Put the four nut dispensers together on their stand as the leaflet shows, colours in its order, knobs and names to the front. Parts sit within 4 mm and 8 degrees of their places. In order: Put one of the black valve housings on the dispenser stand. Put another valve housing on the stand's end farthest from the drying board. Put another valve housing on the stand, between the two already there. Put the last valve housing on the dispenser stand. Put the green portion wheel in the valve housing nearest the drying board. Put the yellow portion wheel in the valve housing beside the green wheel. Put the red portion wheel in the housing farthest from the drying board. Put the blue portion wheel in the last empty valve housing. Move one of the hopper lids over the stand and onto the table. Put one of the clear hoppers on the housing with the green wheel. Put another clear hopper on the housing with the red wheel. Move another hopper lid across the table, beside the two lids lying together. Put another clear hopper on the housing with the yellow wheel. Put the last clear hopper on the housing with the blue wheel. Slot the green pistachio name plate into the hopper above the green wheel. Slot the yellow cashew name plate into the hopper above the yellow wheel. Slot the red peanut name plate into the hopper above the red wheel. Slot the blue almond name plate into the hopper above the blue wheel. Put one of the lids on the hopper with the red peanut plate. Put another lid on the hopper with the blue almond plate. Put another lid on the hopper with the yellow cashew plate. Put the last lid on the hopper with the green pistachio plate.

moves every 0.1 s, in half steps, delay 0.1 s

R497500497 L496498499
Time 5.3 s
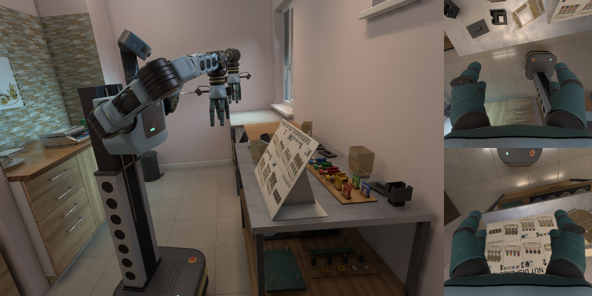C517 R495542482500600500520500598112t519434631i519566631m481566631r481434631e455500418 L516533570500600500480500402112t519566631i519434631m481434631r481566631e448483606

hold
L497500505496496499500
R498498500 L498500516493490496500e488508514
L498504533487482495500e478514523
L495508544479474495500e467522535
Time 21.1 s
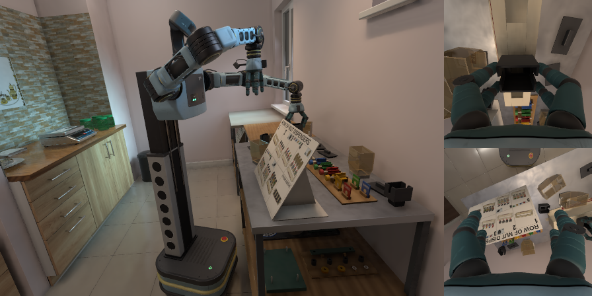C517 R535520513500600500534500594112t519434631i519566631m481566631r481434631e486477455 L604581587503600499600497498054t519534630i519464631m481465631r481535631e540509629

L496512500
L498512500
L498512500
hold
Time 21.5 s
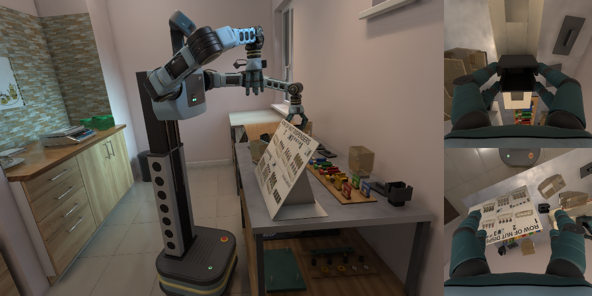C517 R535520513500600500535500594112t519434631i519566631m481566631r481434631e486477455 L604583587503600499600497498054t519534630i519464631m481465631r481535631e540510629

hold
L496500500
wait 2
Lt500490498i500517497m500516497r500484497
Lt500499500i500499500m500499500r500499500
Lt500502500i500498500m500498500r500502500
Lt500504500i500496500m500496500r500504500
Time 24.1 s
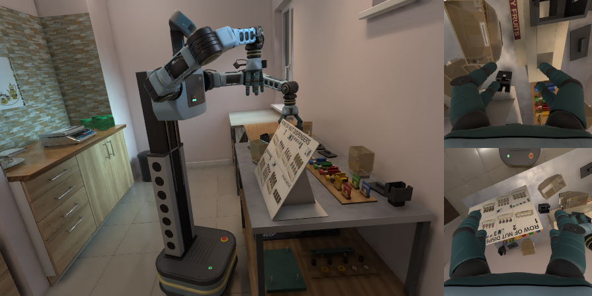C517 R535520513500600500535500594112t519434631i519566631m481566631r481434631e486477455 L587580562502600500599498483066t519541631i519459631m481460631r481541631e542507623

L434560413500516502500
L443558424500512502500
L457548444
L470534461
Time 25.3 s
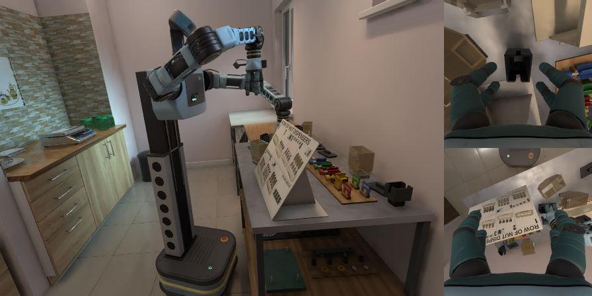C517 R535520513500600500535500594112t519434631i519566631m481566631r481434631e486477455 L573597542500600500596500473066t519541631i519459631m481459631r481541631e544515609

L500550502t500488500i500512500m500512500r500488500
L498538502t500488500i500512500m500512500r500488500
L498522502t500499500i500502500m500502500r500498500
Lt500492498i500513498m500513498r500488498
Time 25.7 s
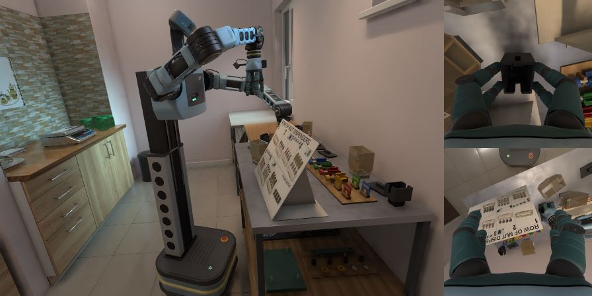C517 R535520513500600500535500594112t519434631i519566631m481566631r481434631e486477455 L573605543500600499596500473047t519531631i519468631m481468631r481532631e544519607

Lt500482495i500527492m500527492r500473492
Lt500473491i500539484m500539484r500460484
hold
Lt500476492
L498500500i500537485r500463485
Lt500477493m500537485r500464485
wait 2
L498488500
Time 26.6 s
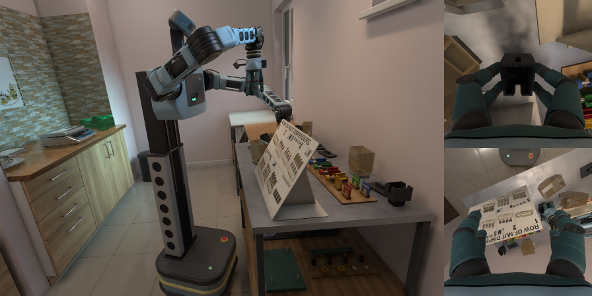C517 R535520513500600500534500594112t519434631i519566631m481566631r481434631e486477455 L573606543500600499596500473044t519529630i519470631m481470631r481530631e544520607

L500470502500498500500i500536486m500536486r500465486
L507442513500488500500
L514416523500476500500
L523394536500462500500
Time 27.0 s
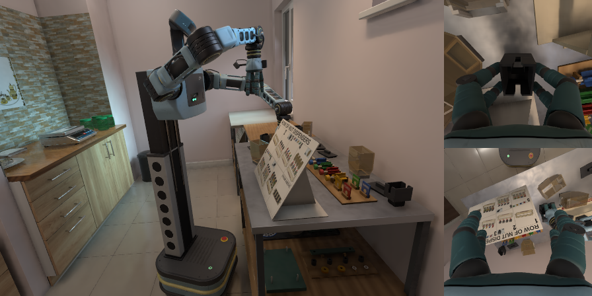C517 R535520513500600500534500594112t519434631i519566631m481566631r481434631e486477455 L574600544500600499597500476044t519529630i519470631m481470631r481530631e544518609

L526382545500452500500
L527382555500442500500
Re502502504 L526390563500436500500e489448553
L521404576500432502500
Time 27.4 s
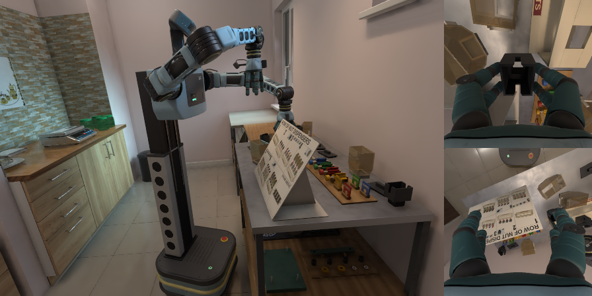C517 R535520513500600500534500594112t519434631i519566631m481566631r481434631e486477455 L578582551501600499600499504044t519529630i519470631m481470631r481530631e543510617

L518416586500428502500
L517434598500426502500
L514450606502426500500
L515466614502428500500
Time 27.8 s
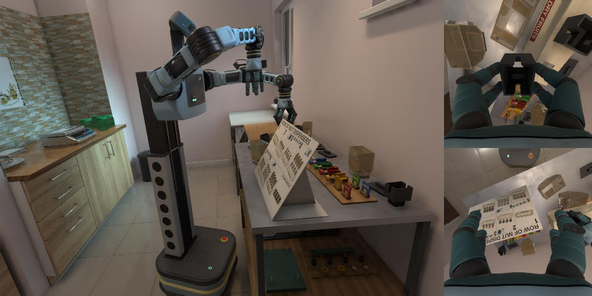C517 R535520513500600500534500594112t519434631i519566631m481566631r481434631e486477455 L582569565501600498590500543044t519529630i519470631m481470631r481530631e540504629

L515478620502428500500
L518490622500430500500
L520500625500432500500
L526510625500434500500
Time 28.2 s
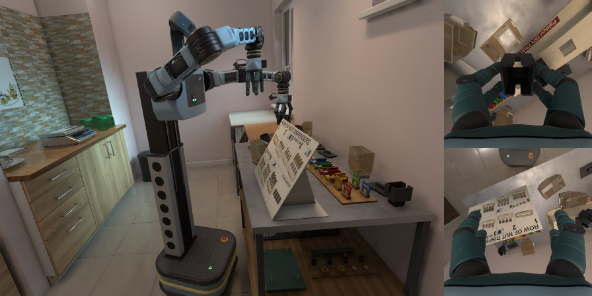C517 R535520513500600500534500594112t519434631i519566631m481566631r481434631e486477455 L585566585502600499566500575044t519529630i519470631m481470631r481530631e533503641

L530514627502436500500
L538518626502438500500
L542522625502442500500
L548526623502446500500e493504505
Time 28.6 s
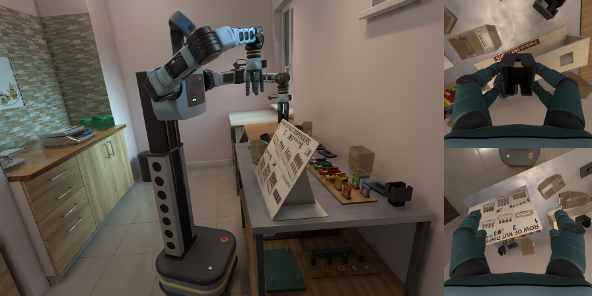C517 R535520513500600500534500594112t519434631i519566631m481566631r481434631e486477455 L591568606501600499535500594044t519529630i519470631m481470631r481530631e527505649

L553528622502450500500
L555526616500458498500t500478494
L552524605502468498500
L540520582502480498500
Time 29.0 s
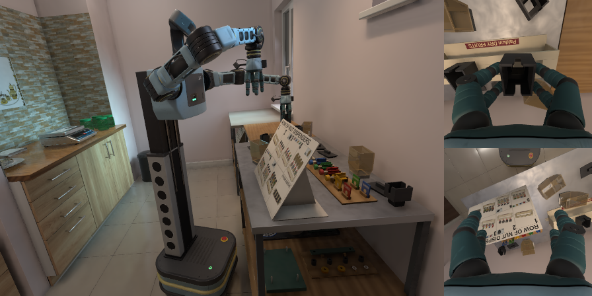C517 R535520513500600500534500594112t519434631i519566631m481566631r481434631e486477455 L600573626501600499508501600044t519529630i519470631m481470631r481530631e526506650

L529514557
L515508530
hold
hold
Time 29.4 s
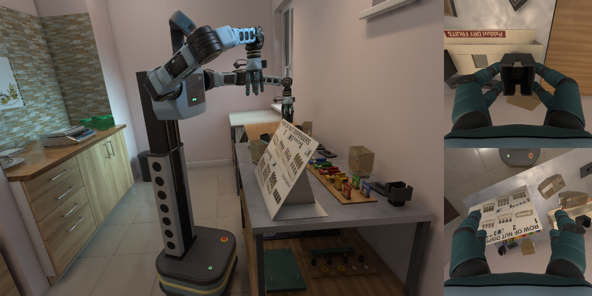C517 R535520513500600500534500594112t519434631i519566631m481566631r481434631e486477455 L605576636501600500502500600044t519529630i519470631m481470631r481530631e529507647

hold
hold
L496500498500500498500
L496504496
L496506496
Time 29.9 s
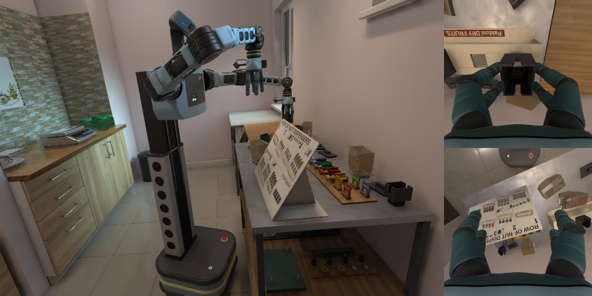C517 R535520513500600500535500594112t519434631i519566631m481566631r481434631e486477455 L605576636502600500502500600044t519529630i519470631m481470631r481530631e529508647

L496510496
L496510498
L496512498
L496510500
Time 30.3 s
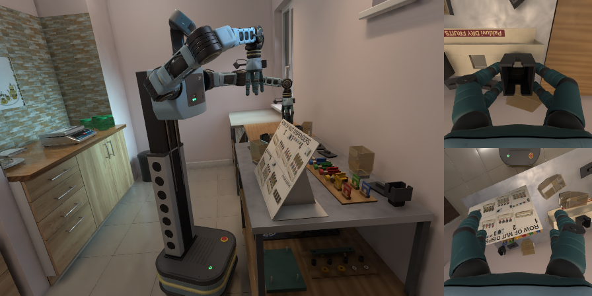C517 R535520513500600500534500594112t519434631i519566631m481566631r481434631e486477455 L605578635502600500502500600044t519529630i519470631m481470631r481530631e529508647

L496510500
L496510500
L496512498
L498512498
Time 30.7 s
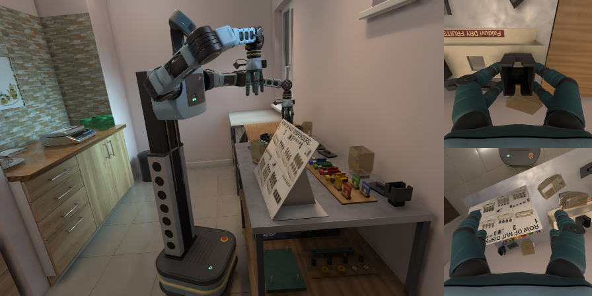C517 R535520513500600500534500594112t519434631i519566631m481566631r481434631e486477455 L605580635502600500502500600044t519529630i519470631m481470631r481530631e529509647

L498512500
L498512500
L496510500
L496510498500500498500
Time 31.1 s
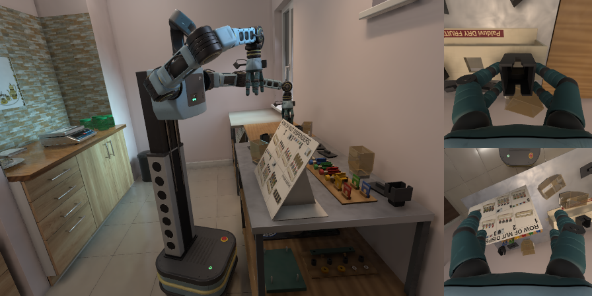C517 R535520513500600500535500594112t519434631i519566631m481566631r481434631e486477455 L605583635502600500502500600044t519529630i519470631m481470631r481530631e529510646

L496510498
L496508500
L496504500
hold
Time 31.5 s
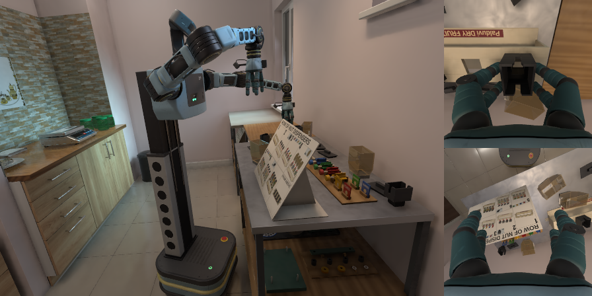C517 R535520513500600500534500594112t519434631i519566631m481566631r481434631e486477455 L605585635503600500502500600044t519529630i519470631m481470631r481530631e529510646

hold
Lt500489498i500519495m500519495r500481495
Lt500499500i500499500m500499500r500499500
L496500500500500500500t500502500i500498500m500498500r500502500
Lt500504500i500496500m500496500r500504500
Lt500508500i500493500m500493500r500508500
Lt500509500i500492500m500492500r500508500
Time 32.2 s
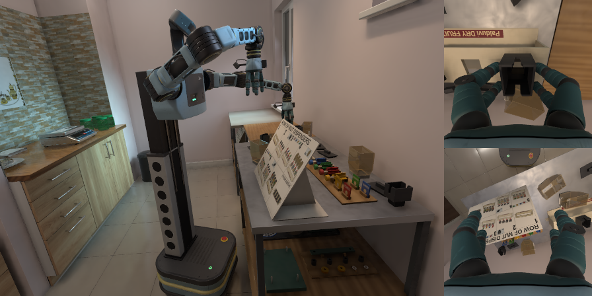C517 R535520513500600500534500594112t519434631i519566631m481566631r481434631e486477455 L605585635502600500502500600050t519533630i519466631m481467631r481533631e529510646

Lt500505500i500495500m500495500r500506500
Li500498500r500502500
hold
hold
L498484498
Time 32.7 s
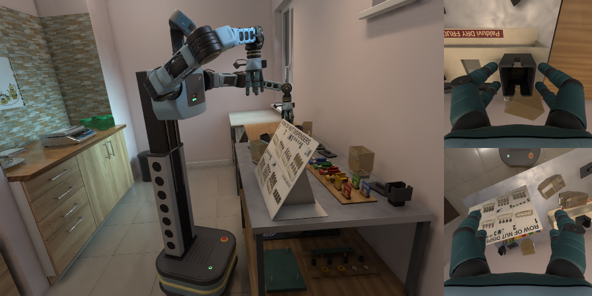C517 R535520513500600500534500594112t519434631i519566631m481566631r481434631e486477455 L605585635503600500502500600062t519539630i519461631m481461631r481539631e529510646

L494468499500502500500t500506500i500495500m500494500r500506500
L476450502500512500500t500507500i500493500m500493500r500507500
L449444507500526500500
L418454512500546502500
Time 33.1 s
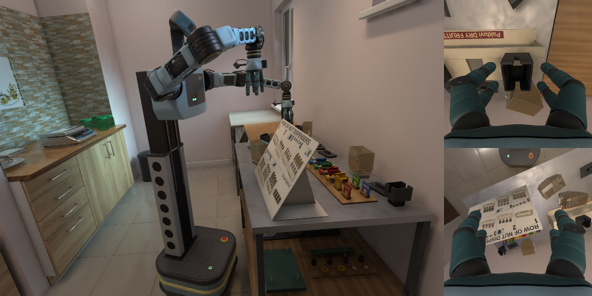C517 R535520513500600500534500594112t519434631i519566631m481566631r481434631e486477455 L603580636503600500505500600072t519544631i519456631m481456631r481544631e528509648

L398474518500560502500
L390500518500572502500
L394522512500578504500
L401546501502580504500
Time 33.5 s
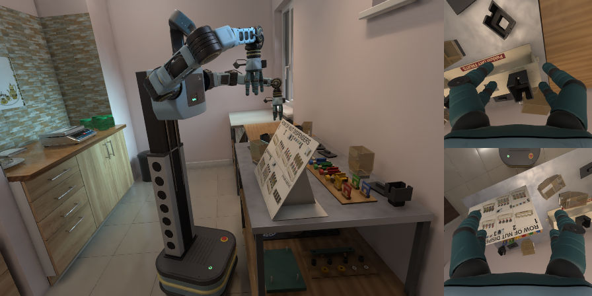C517 R535520513500600500534500594112t519434631i519566631m481566631r481434631e486477455 L588576638503600500538499593076t519546630i519454631m481454631r481546631e515507659

L410562491502578504500
L420574480500572504500
L428576473500564502500
L444564475500544502500
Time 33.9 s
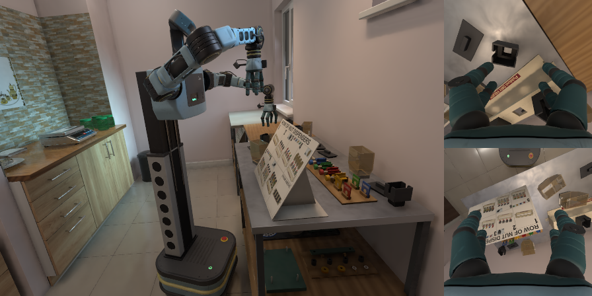C517 R535520513500600500535500594112t519434631i519566631m481566631r481434631e486477455 L574587637501600500573500568076t519546630i519454631m481454631r481546631e506508664

L460546480500526500500
L475526488
hold
hold
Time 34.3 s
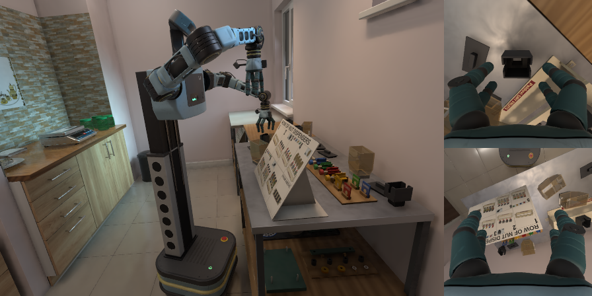C517 R535520513500600500535500594112t519434631i519566631m481566631r481434631e486477455 L568594634500600500583500556076t519546630i519454631m481454631r481546631e504509665

hold
hold
L498510500
L498524500500498502500
L498542500
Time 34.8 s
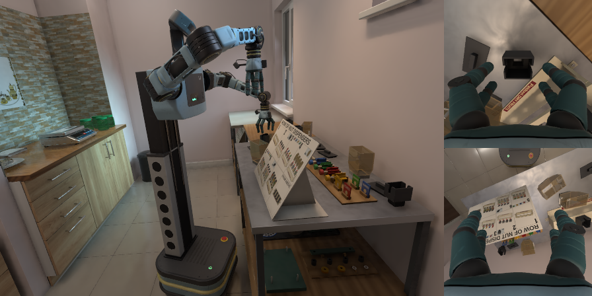C517 R535520513500600500534500594112t519434631i519566631m481566631r481434631e486477455 L567596634500600500583500556076t519546630i519454631m481454631r481546631e504509665

L498552500t500493500i500507500m500506500r500493500
L496550500t500487500i500513500m500512500r500487500
L496540500t500487500m500512500
Lt500497500i500504500m500504500r500496500
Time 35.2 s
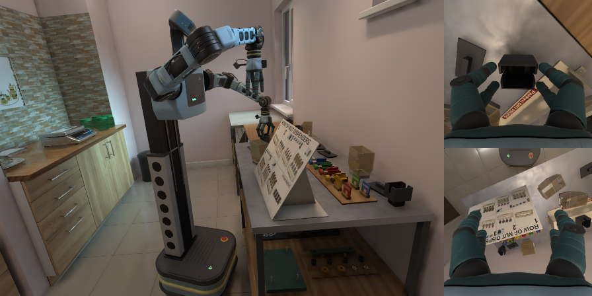C517 R535520513500600500534500594112t519434631i519566631m481566631r481434631e486477455 L567604634499600500583501556060t519537631i519461631m481461631r481538631e507510663

L496510500t500490499i500516498m500516498r500484498
Lt500480496i500531492m500531492r500470492
Lt500473493i500540487m500539487r500460487
hold
Lt500475494i500537488m500536488r500463488
Lt500477494i500536489m500535489r500465489
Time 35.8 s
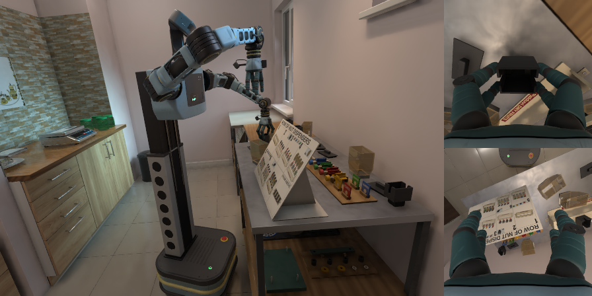C517 R535520513500600500534500594112t519434631i519566631m481566631r481434631e486477455 L567606634500600499583501556054t519534630i519464631m481465631r481535631e508511663

Lt500478495i500534490m500533490r500467490
Lt500479495i500533490r500468490
Li500533491m500532491r500468491
Li500532491m500531491r500469491
hold
L498494500
L498482498
L505460490500504500500
L520434476500512500500t500480495
L534412461500522500500
L547396452500534500500
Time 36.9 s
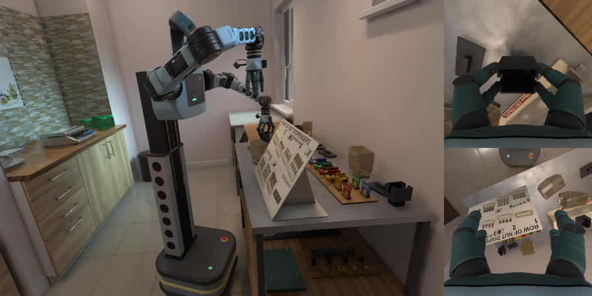C517 R535520513500600500534500594112t519434631i519566631m481566631r481434631e486477455 L569601633500600499584501555054t519534630i519464631m481465631r481535631e507510663

L555390447500542500500t500480496
L564390444500546500500
L570404444500548500500
L575424447500548500500
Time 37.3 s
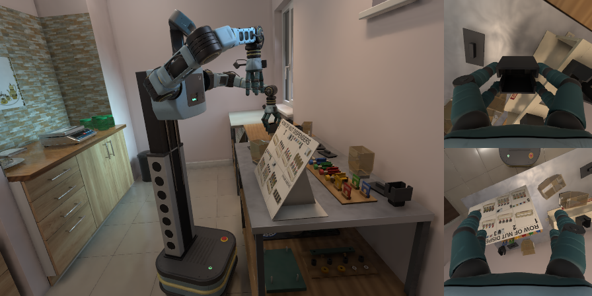C517 R535520513500600500535500594112t519434631i519566631m481566631r481434631e486477455 L577584625499600499593501536054t519534630i519464631m481465631r481535631e512509661

L579448451500544498500e572490445
L579470455500538498500
L578488463500530498500
L574502467500524498500
